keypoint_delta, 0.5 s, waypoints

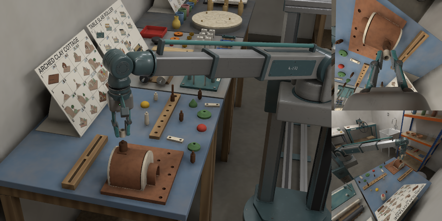R -138 758 1153, 0 100 0, -96 0 -27, 20. Base. Camera 942, 0 51 86, 100 0 0

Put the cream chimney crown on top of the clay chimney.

R500513499483500494519500504
